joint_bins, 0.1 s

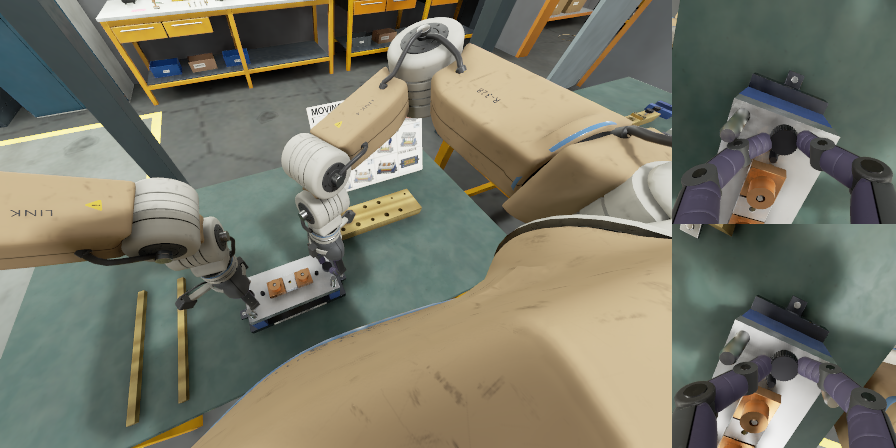R joints 94 15 -112 118 -69 -7 -3, 291 -148 116, 0 0 -100, -97 -24 0, 18, tips 0 -17 145, 0 17 146. L joints 105 -10 -126 97 -51 9 30, 323 43 117, 1 1 -100, 97 24 1, 18, tips 0 18 146, 0 -17 146. Torso joints 614. Base. Head -32 55. Camera 79 -40 633, 48 -30 -82, -53 -85 0

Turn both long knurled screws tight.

128 128 128 128 128 128 126 9 128 123 130 128 136 131 128 128 128 128 127 128 130 10 128 132 130 128 123 130 128 128 128 128 128 128
